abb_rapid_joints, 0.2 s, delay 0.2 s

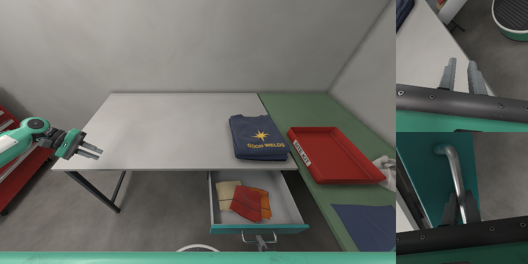R joints 20 56 -114 121 -53 -83 29, 244 -262 697, 81 1 -59, -59 -1 -81, 12. L joints 29 75 -36 93 127 -80 36, 496 422 973, -4 -76 -64, -55 56 -63, 20. Torso joints 676. Base. Head 0 45. Camera 133 1 1469, 71 0 -71, 0 -100 0
T_ROB_R: MoveAbsJ [20.3,56.5,-113.7,120.7,-52.9,-82.8,29.5], vmax, fine, tool0;
T_ROB_R: g_MoveTo 11.7;
T_ROB_L: MoveAbsJ [29.5,75.5,-36.3,93.0,127.2,-80.2,36.4], vmax, fine, tool0;
T_ROB_L: g_MoveTo 19.9;
Set_torso [675.7];
Set_base [0.0,0.0,0.0];
Set_head [0.1,45.0];

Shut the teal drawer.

T_ROB_R: MoveAbsJ [23.6,56.8,-110.7,120.0,-48.9,-79.0,28.2], vmax, fine, tool0;
T_ROB_R: g_MoveTo 0.3;
Set_base [-0.1,0.0,0.0];
